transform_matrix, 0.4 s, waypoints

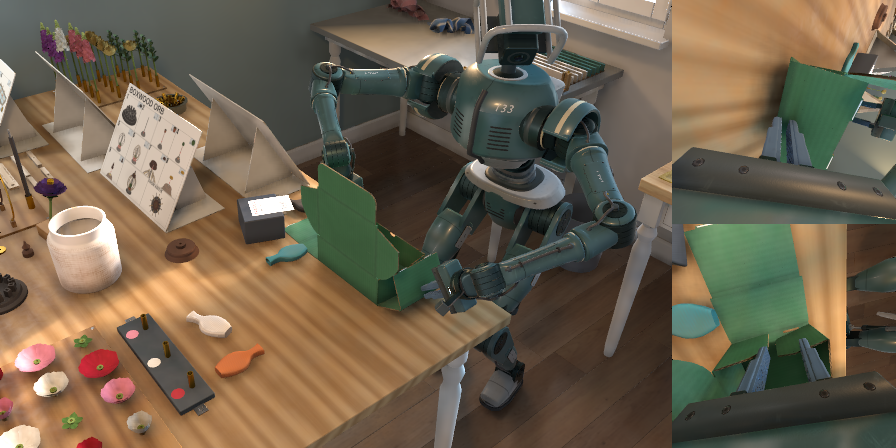R 471 -148 86, -13 3 -99, -99 9 13, 42. L 509 167 59, -7 -76 -65, -6 -65 76, 9. Base. Camera 1521 891 1109, -57 -59 -57, -72 70 0
right matrix: -0.091 -0.987 -0.133 0.471 -0.996 0.089 0.026 -0.148 -0.014 0.134 -0.991 0.086; gripper: 0.042
left matrix: 0.996 -0.059 -0.070 0.509 -0.092 -0.647 -0.757 0.167 -0.001 0.760 -0.650 0.059; gripper: 0.009
base: 0.000 0.000 0.000

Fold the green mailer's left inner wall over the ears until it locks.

right matrix: -0.097 -0.988 -0.123 0.473 -0.995 0.095 0.017 -0.150 -0.005 0.124 -0.992 0.074; gripper: 0.041
left matrix: 0.996 -0.052 -0.077 0.510 -0.093 -0.614 -0.783 0.141 -0.006 0.787 -0.617 0.066; gripper: 0.064
